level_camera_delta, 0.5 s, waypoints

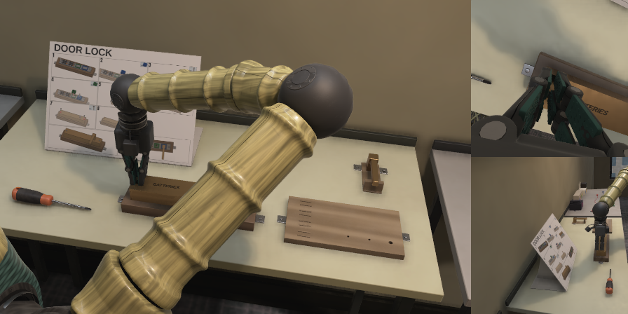R -201 826 973, 0 100 1, 100 0 -7, 7. Base. Camera 910, 3 62 79, 100 -5 0

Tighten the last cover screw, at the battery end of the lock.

R505500498501560500493 B500500500
